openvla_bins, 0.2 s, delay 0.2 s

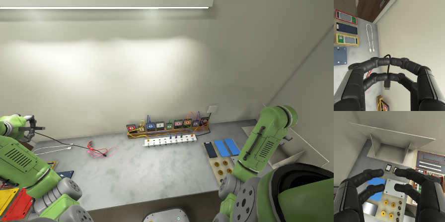R 532 116 567, 59 38 72, 40 63 -66, 20, tips 19 -18 131, 18 18 131, -18 18 130, -18 -18 131. L -621 74 498, -48 9 87, 1 -99 11, 0, tips 19 7 131, 18 -6 131, -18 -11 130, -18 4 130. Base. Camera 808, 0 -72 -69

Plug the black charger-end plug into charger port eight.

128 128 128 128 128 128 41 128 128 128 128 128 128 128 128 128 128 128 128 137 111 101 142 122 137 0 127 127 127 128 129 127 128 129 127 128 127 127 128 128 128
